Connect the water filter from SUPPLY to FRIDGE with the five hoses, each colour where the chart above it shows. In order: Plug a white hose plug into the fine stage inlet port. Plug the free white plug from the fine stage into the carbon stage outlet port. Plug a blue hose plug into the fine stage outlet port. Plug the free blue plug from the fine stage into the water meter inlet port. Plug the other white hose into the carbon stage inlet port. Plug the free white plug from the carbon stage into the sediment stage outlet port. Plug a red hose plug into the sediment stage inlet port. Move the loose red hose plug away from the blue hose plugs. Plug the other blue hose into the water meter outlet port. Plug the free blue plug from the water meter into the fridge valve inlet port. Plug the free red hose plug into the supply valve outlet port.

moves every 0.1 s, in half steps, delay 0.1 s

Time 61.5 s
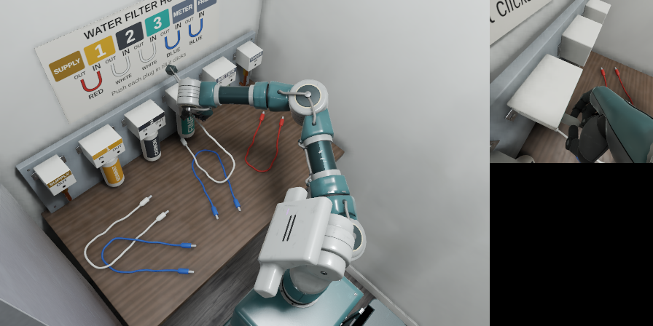C556 R475739456458591505567527569001t512535605i518558607m506545563r490544556l478542551e555671414

R493498501
R498498497
R503498495
R505498493
R505498493
R505498493
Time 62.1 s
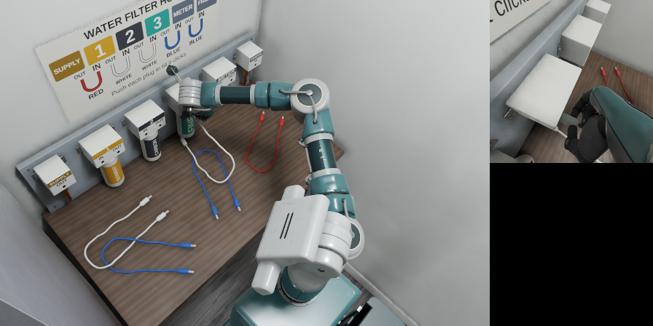C556 R475739456458591505566527570001t514535605i519558607m506545563r490544556l478542551e557671414

hold
hold
R502498496t505519489i504482488
R500498497t501507497i501493497
Rt500499500i500499500
R505500493t500499500i500501500
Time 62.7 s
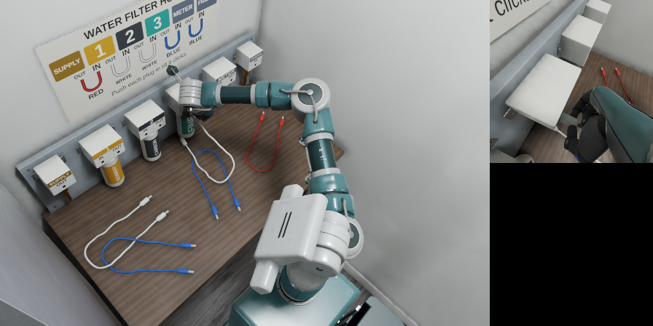C556 R476739456458591505566527570002t514535606i518558608m506545563r490544556l478542551e557671414

R516496485t500498499i500501499e513492500
R528490475t500498500i500502499e527484499
R538480464501502502500t500494500i499506499m500499502r500499501l500499501e540484499
R545482457504504502500t502494501i499507500m500499505r500499502
R543508442515510503500m500500506r500498504l501498505
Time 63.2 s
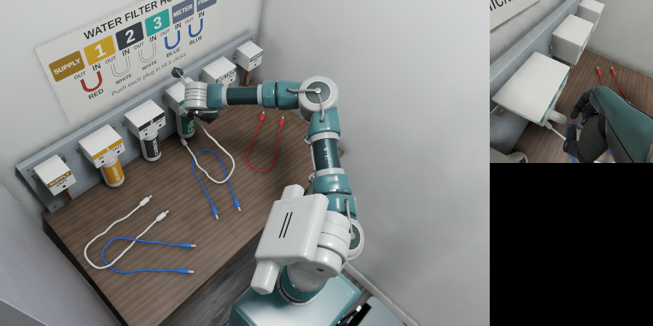C556 R481737452458590505566527570007t514531606i518561607m506545563r490543556l478542551e563668414

R539544428525518503500m500500506r500498507l500499503e518518506
R532572421526524500500t502500500i500501500m500500506l500499503e489538512
R527582425520524497500m500499505r500501503l500499504
R524588434510524487500r500500502l501499504
R522590441498524478500r500500502l501500504
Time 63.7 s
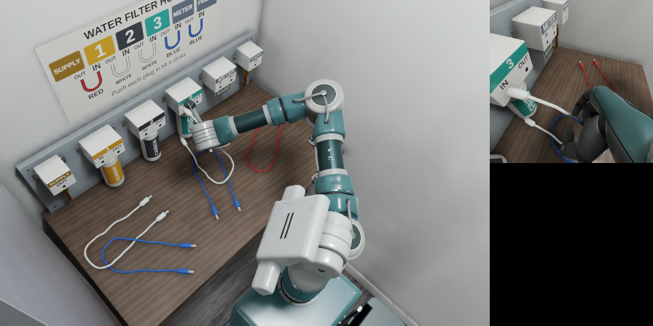C556 R490748436459587527576516563014t517527606i517567608m506544572r490541564l478539556e565673415

R520590448493524475500m500500501
R517584453491522476500r500499501l500500501
R516570462492518481500
R512552470493514485500
R508528481495508491500
